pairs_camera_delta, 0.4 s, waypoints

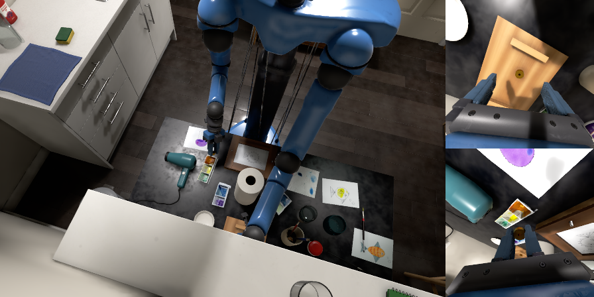R -47 17 1253, -6 83 56, 81 -29 52, 24. L 97 399 1091, -4 41 91, 100 1 4, 94. Base. Camera 1244, 2 -40 -91

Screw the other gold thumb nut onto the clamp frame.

R: position x=+0 y=+0 z=+0 grip=-24 | L: position x=-2 y=+15 z=+24 rotation rx=+0.2 ry=+1.5 rz=-0.7 | base forward=+0 left=+0 turn_left=+0.0
